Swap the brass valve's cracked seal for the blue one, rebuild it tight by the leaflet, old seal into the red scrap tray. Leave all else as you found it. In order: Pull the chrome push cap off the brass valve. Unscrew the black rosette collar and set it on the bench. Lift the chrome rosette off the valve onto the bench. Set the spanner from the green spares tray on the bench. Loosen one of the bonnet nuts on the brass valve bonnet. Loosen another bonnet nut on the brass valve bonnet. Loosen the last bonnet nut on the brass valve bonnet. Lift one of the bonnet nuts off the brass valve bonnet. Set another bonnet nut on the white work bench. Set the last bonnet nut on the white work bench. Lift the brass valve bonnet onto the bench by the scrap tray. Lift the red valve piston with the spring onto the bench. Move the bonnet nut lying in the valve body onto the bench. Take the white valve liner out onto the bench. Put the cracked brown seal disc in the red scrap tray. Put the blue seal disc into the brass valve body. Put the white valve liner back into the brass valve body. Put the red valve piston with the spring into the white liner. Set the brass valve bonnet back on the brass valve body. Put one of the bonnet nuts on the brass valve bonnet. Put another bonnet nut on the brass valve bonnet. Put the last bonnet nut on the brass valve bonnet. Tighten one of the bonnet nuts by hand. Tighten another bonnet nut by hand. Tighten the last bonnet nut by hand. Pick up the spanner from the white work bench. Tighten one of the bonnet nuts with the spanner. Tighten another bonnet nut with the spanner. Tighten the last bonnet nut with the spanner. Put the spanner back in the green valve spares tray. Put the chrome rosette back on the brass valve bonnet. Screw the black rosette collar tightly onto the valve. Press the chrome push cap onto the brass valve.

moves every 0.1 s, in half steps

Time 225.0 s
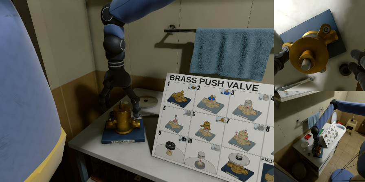C525 R478592407500600500412500547127t500426677i515575678m485575678e568463368

R490496449t500499499e509502494
R442508475
R449508500t500498500
R486506512
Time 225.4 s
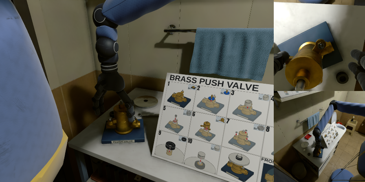C525 R471593402500600500412500548130t500423676i515575678m485575678e565464370

R520502505
R534500504
R535500518
R523500534t500496499
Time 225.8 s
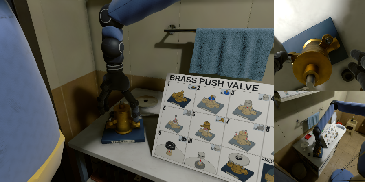C525 R477593404500600499413500550133t500420676i515575678m485575678e568465367

R496498536t500501500
R476496527t500504501
R481494523t500507501
R497490513t500511502
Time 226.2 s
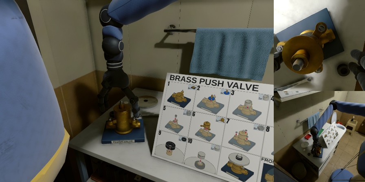C525 R475593411500600499412500547132t500420676i515575678m485575678e565464370

R521486476t500510502e527488483
R536486446t500503501
R528490454t500499500
R509496479t500497500
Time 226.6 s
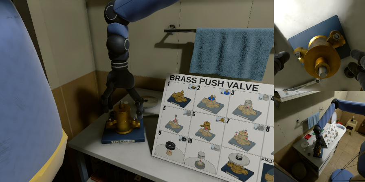C525 R481591403500600500412500547128t500425677i515575678m485575678e572462365

R497498497
hold
hold
hold
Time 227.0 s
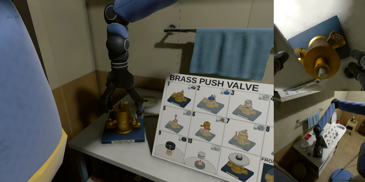C525 R481591403500600500412500548130t500423677i515575678m485575678e572462365

R461502493
R428508493
R447510501
R490504509
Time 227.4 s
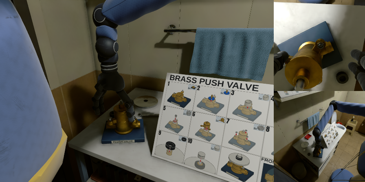C525 R471593403500600500412500548131t500422677i515575678m485575678e565465369

R522502505e516494490
R532500504
R533502517
R525502533t500495499
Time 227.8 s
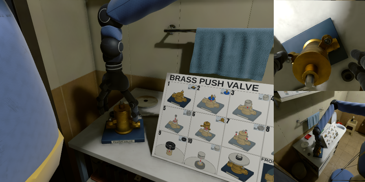C525 R477593404500600499413501550133t500419676i515575678m485575678e567464368

R499500537
R478496528t500504501
R481492523t500507501
R495488514t500510502
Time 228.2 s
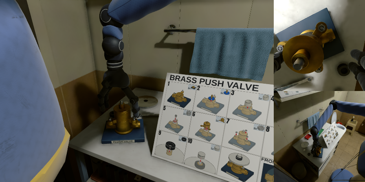C525 R475593411500600499412500548132t500421676i515575678m485575678e565464370

R520486474t500508501
R531486443t500502501
R490498449t500498500e509502494
R443508477
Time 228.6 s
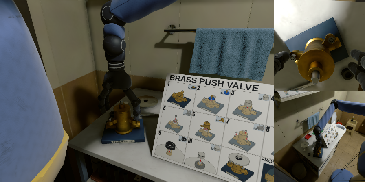C525 R476592402500600500412500547129t500423677i515575678m485575678e570463367

R449508500
R486504512
R520502505
R532500504
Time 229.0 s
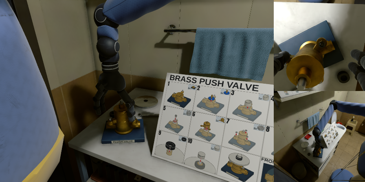C525 R473593402500600499413501549126t500427677i515575678m485575678e566464369

R533500517
R525502533t500495499
R502500541t500499500
R479498530t500504501
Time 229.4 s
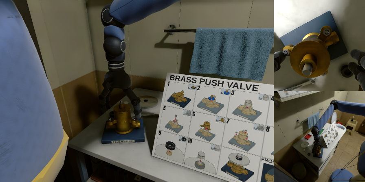C525 R477593408500600499413500549137t500416675i515575678m485575678e567464368

R481494521t500507502
R497490511t500510502
R522486474t500508502e532488480
R531486443t500502501e544488471
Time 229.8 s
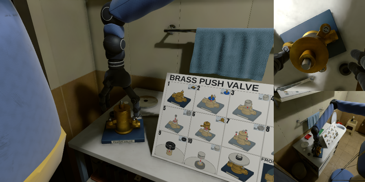C525 R478591407500600500412500547127t500425677i515575678m485575678e568463368

R490496449t500499500
R441508477t500498500
R449510500
R486506512t500501500
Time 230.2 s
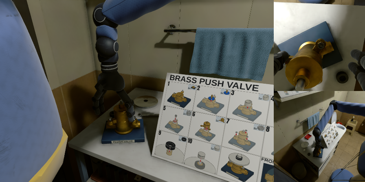C525 R471593403500600500412500548130t500423677i515575678m485575678e565465370

R520500505
R532498504
R533500517
R525502533t500494499
